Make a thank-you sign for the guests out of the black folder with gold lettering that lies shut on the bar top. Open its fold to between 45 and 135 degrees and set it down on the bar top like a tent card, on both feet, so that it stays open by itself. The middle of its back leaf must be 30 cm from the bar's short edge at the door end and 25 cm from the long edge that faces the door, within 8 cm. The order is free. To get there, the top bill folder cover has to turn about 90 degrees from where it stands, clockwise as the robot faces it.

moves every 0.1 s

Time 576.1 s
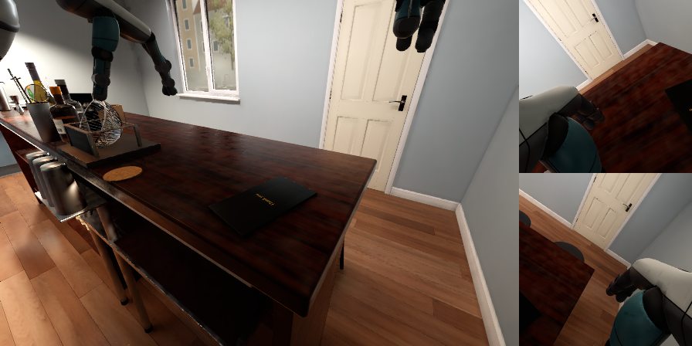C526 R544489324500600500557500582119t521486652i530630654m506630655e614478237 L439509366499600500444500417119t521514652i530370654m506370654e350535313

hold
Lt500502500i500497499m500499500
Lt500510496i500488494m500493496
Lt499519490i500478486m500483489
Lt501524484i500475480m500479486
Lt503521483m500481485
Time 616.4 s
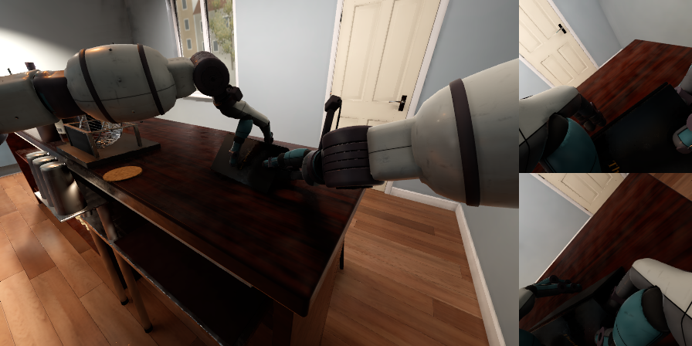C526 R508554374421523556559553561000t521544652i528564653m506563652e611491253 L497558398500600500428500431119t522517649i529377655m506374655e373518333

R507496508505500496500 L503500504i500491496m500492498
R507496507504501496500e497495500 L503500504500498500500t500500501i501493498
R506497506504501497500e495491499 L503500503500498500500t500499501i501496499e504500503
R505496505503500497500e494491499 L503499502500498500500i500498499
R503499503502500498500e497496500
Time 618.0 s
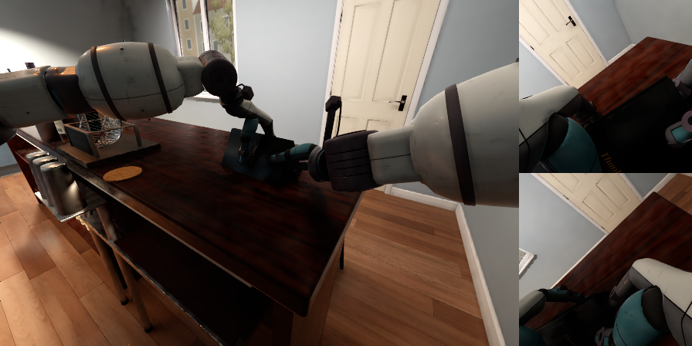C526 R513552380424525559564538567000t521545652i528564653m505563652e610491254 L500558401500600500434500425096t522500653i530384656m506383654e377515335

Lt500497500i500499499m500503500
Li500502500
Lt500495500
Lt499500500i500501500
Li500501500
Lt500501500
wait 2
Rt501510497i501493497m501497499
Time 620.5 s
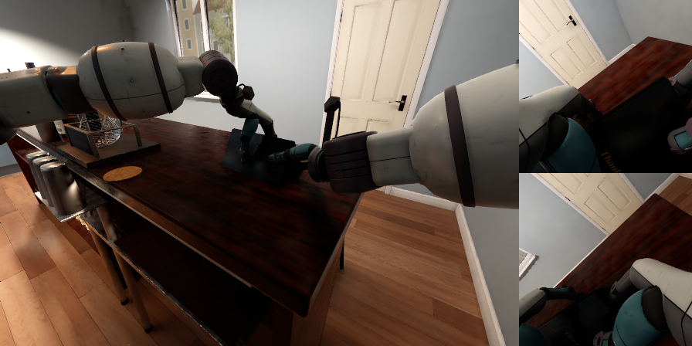C526 R513552380424525560565537567016t521539653i529576654m505576654e610491254 L500558401500600500434500425090t521497653i530386655m506386654e377515335

hold
hold
hold
R503503497
R507505494
R513506490
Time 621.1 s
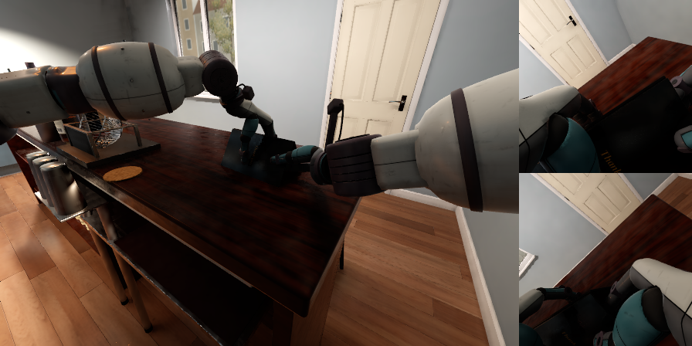C526 R515553378424525560565537567016t521539653i529576655m505576654e612491253 L500558401500600500434500425090t521497653i530386655m506386654e377515335

R517504486
R524500480
R529495475 L500500500
R532483473e521488460
R530474475e515481458
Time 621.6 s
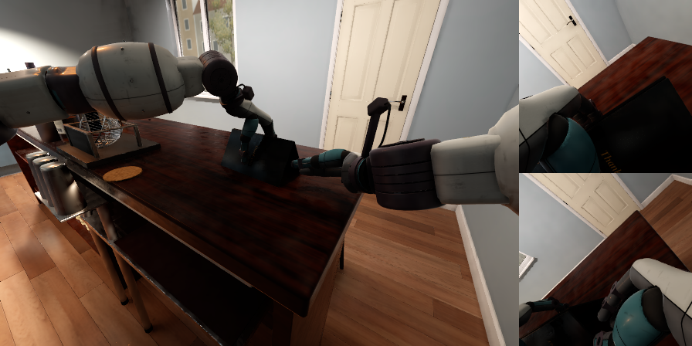C526 R528549367424525560565537567016t521539653i529576655m505576654e621490240 L500558401500600500434500425090t521497653i530386655m506386654e377515335

R519477484
hold
hold
L500502502
hold
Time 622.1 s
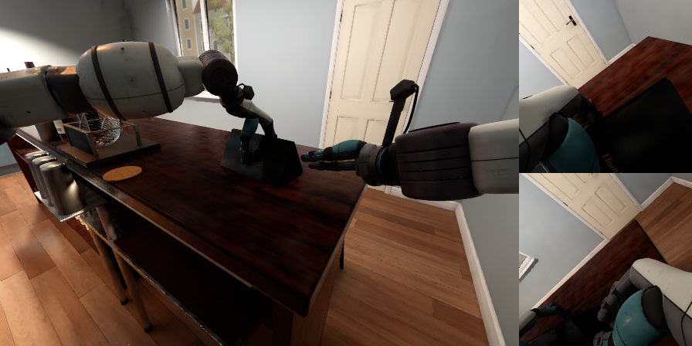C526 R531545364424525560565537567016t521540653i529576655m505576654e623486232 L500557401500600500434500425091t522498653i530386655m506386654e377515335

hold
hold
L500500500i500503500m500503500
Li500501500m500505500
L500499500m500505500
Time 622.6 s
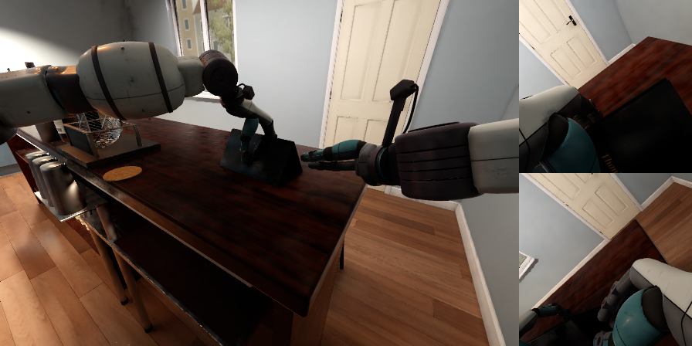C526 R531545364424525560565537567016t521540653i529576655m505576654e623486232 L500557401500600500434500425089t522498653i530387655m506389654e377515335

Li500501500m500500501
Lt500493500i500505500m500501500
hold
Lt500493500i500504500m500502499
L500500500t500495500i500505500m500504500
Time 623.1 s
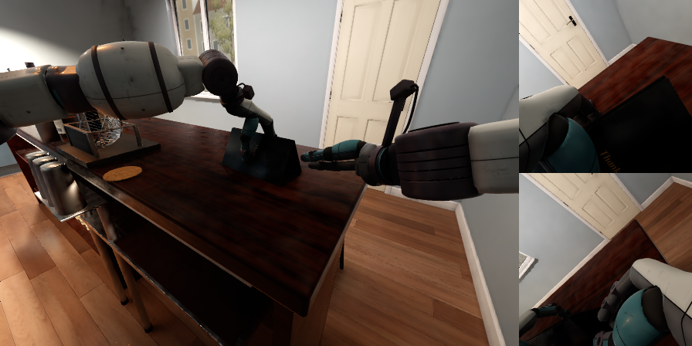C526 R531545364424525560565537567016t521540653i529576655m505576654e623486232 L500557401500600500434500425080t522492653i530392654m506391654e377515335

L500499500t500495500i500506500m500504500
Lm500504500
L500499500t500495500i500504500m500504500
L500499500t500495500i500504500m500504500
Lt500495500i500504500m500504500
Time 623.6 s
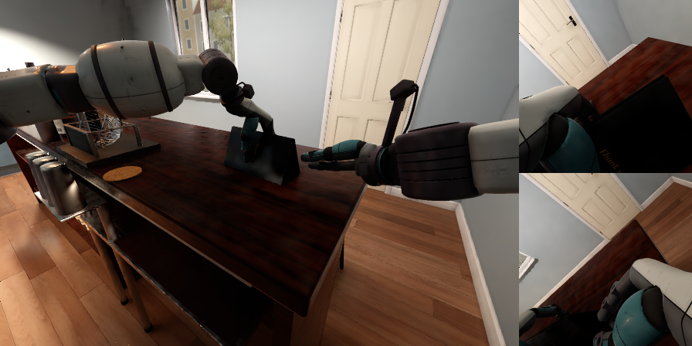C526 R531545364424525560565537567016t521540653i529576655m505576654e623486232 L500557401500600500434500425067t522485653i530398654m506397654e377515335

Lt500495500i500504500m500503500
Lt500497500m500503500
hold
Li500502500m500502500
hold
hold
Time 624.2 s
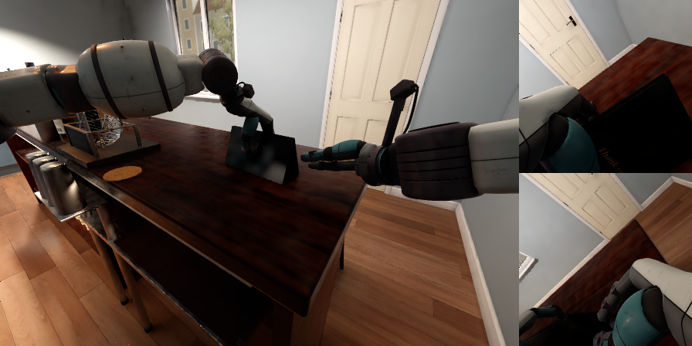C526 R531545364424525560565537567016t521540653i529576655m505576654e623486232 L500557401500600500434500425061t522483653i530402655m506401654e377515335

R496497509 Lm500501500
R491495517
R487494522 Lt500501500i500499500m500499500
R487495520 L499501501
R489496516 L500502500t500501500i500498500m500498500
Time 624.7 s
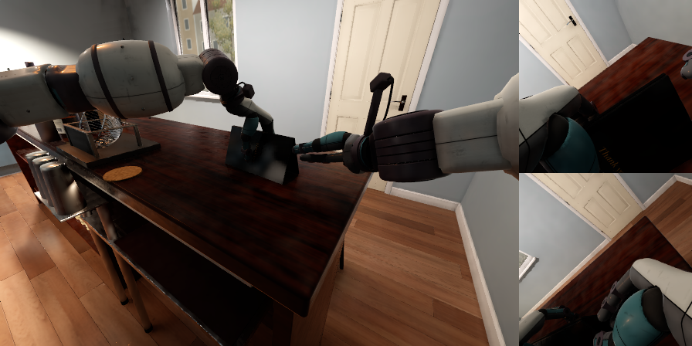C526 R526543372424525559564537567016t521540653i529576655m505576654e617483238 L500557401500600500434500425062t522483653i530401655m506401654e377515335

R491498510 Lt500502500i500498500m500498500
R495499505 L500502499t500503500i500497500m500497500
L500502500t500506500i500494500m500494500
Lt500507500i500493500m500494500
Lt500505500i500495500
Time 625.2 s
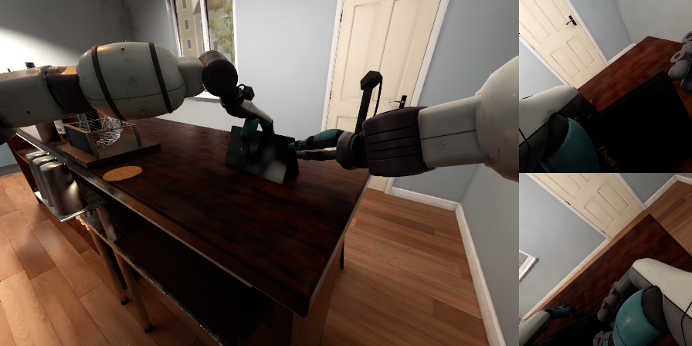C526 R524542374424525560565537567016t521540653i529576655m505576654e615483241 L500558401500600500434500425075t521490653i530394655m506394654e377515335

Lm500498500
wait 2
R497500502 L500499500
R495501504
R492501506
R492501507
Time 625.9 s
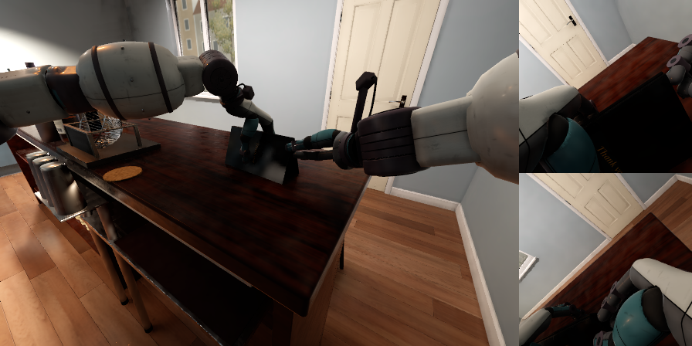C526 R523543376424525560565537567016t521540653i529576655m505576654e613483243 L500557401500600500434500425078t521491653i530393655m506393654e377515335

R492501507
R493502506
R492502506
R493502506e497506509
R494501506e498505507
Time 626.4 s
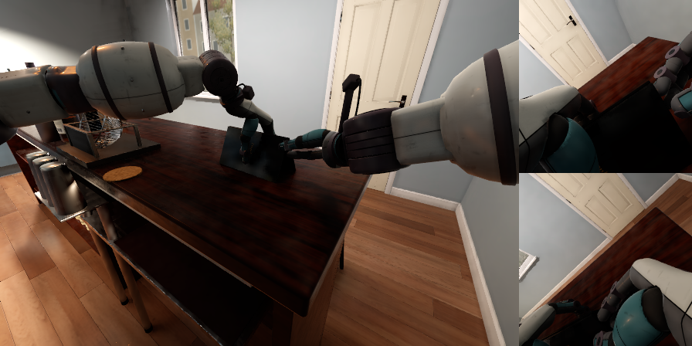C526 R519544379424525560565537567016t521540653i529576654m505576654e611484247 L500557401500600500434500425078t521491653i530393655m506393654e377515335

R495501505e497503506
Ri501500500
R499500500
R506500495
R513499489
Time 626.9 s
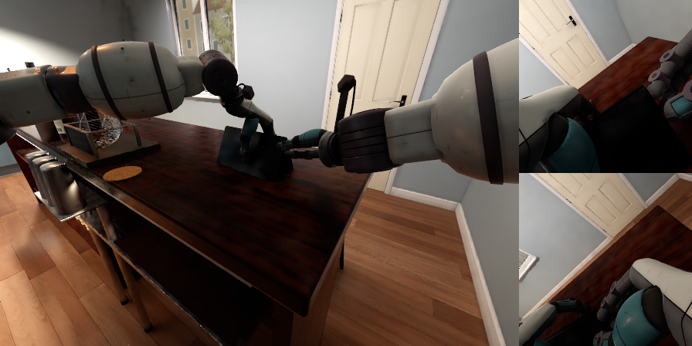C526 R518544380424525560565537567016t521540653i530576655m505576654e611484248 L500557401500600500434500425078t521491653i530392655m506393654e377515335

R522495482
R526491479
R518492484
hold
hold
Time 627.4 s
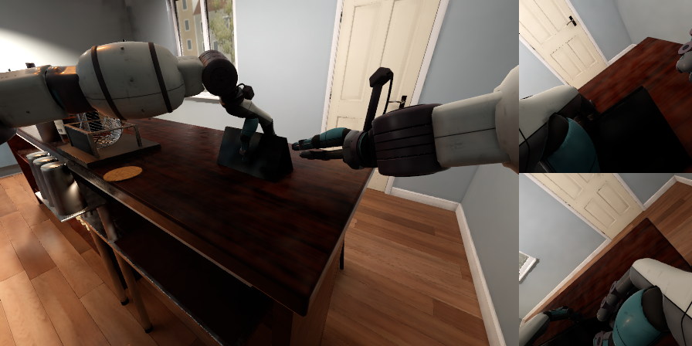C525 R527541372424525560565537567016t521540653i530576655m505576654e616482239 L500557401500600500434500425078t521491653i530392655m506393654e377515335

R499501502 L500501501
hold
Lt500504500i500497500m500496500
Lt500507500i500494500m500493500
Lt500509500i500491500m500491500
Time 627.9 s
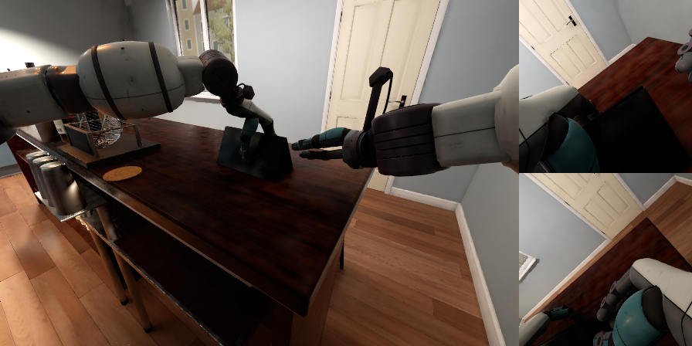C525 R527541372424525560565537567016t521540653i530576655m505576654e616482239 L500557401500600500434500425085t521495653i530389655m506390654e377515335

L499500501
hold
L500499500
hold
hold
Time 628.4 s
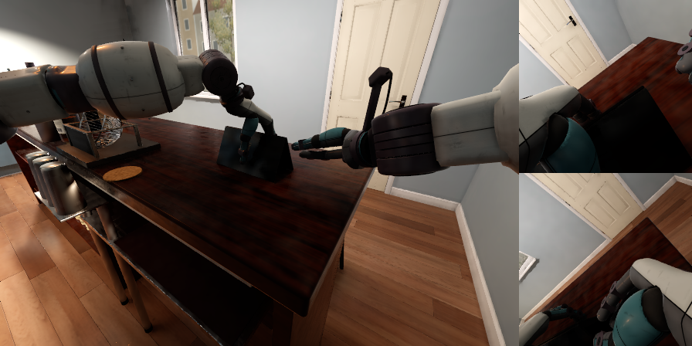C526 R526541372424525560565537567016t521540653i530576655m505576654e616482239 L500557401500600500434500425097t521501653i530383655m506384654e377515335

hold
R506495494502505501500t500496500i500504500m500504500 L500488500t500503500i500497500m500496500
R513488487504510501500t500493500i500507500m500507500 L500474499t500507500i500493500m500493500
R520482479506514501500t500490500i500510500m500510500 L500458499t500509500i500494501m500490501
R521479476507516501500t500489500i500511500m500511500 L500449498t500507499i500493499m500492500
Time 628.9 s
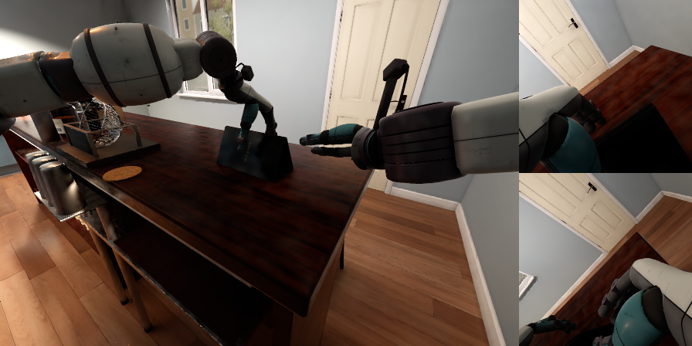C526 R533536367433521571573534559033t521531653i530585654m505585654e619482234 L500546401500600500434500425115t521510653i530375655m506375655e378512334

R521479476507517500500t500490500i500510500m500510500 L498443500e510481500
R520480479507517500500e504497489 L495443502e509482499
R517483483506515500500 L488446500i500496499e503485496
R514488486505512500500 L479450496t500501500e497489493
R509491491504508500500e501501499 L470457493
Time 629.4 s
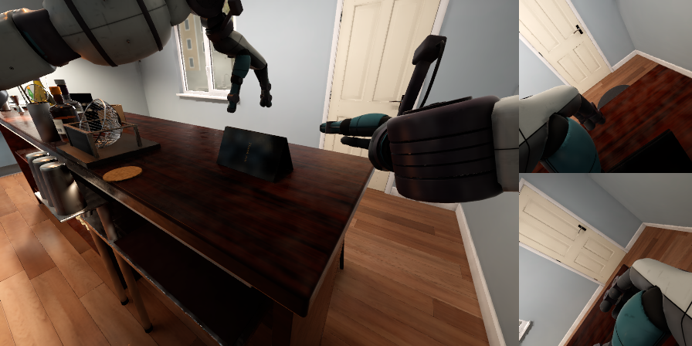C526 R543528358453513587586528542049t521523653i530593655m505593654e621481228 L494518401500600500434500425119t521512652i530373655m506372654e380504333

R504495495502505500500e503506502 L465467491
R501498499501503500500e503505502 L475482494
hold
R501501501 L500501501
hold
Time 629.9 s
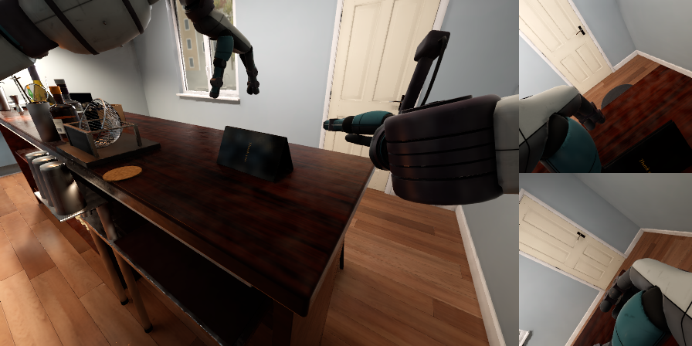C526 R544526358456512589588528540049t521523653i530593655m505593654e622482229 L486511399500600500434500425119t521512652i530372654m506372654e376504330

hold
R499499499
hold
R499499499
hold
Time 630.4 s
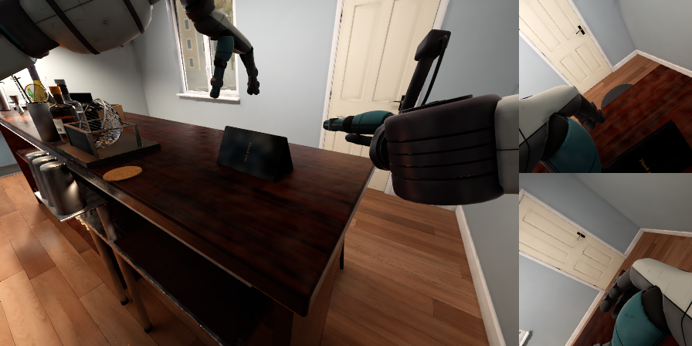C526 R543526357456512589588528540049t521523653i530593655m505593654e622482229 L486512399500600500434500425119t521512652i530372654m506372654e376504330

hold
hold
hold
hold
hold
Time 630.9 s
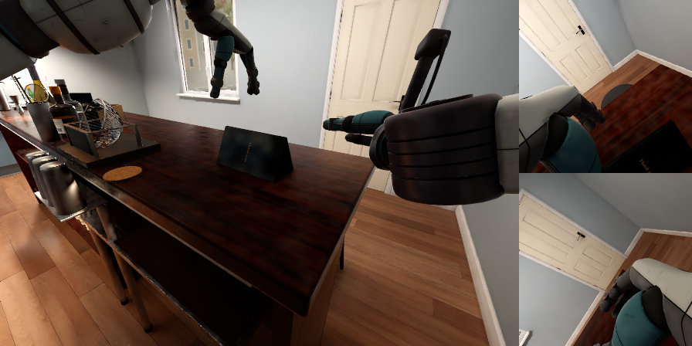C526 R543526357456512589588528540049t521523653i530593655m505593654e622482229 L486512399500600500434500425119t521512652i530372654m506372654e376504330

hold
hold
hold
hold
hold
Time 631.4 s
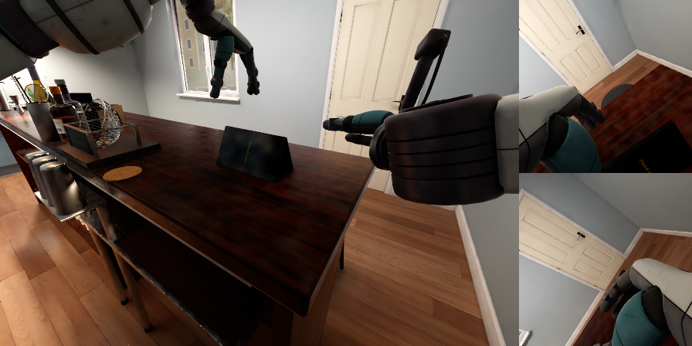C526 R543526357456512589588528540049t521523653i530593655m505593654e622482229 L486512399500600500434500425119t521512652i530372654m506372654e376504330

done
